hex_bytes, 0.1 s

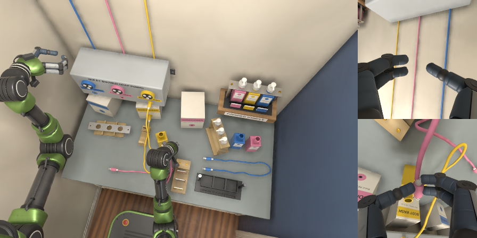R -71 1195 313, -17 97 20, -81 -2 -59, 7, tips 0 -11 125, 12 12 130, -12 14 131. L -429 733 549, 57 47 68, -77 0 64, 29, tips 0 23 129, 12 -22 130, -12 -23 130. Base. Camera 2173, 0 93 38, 100 1 0

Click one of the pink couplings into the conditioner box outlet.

81470889D8608198B6FFF8008008008008008008008008007FE7FC801800800800C5D800800800800800800800800800800800800
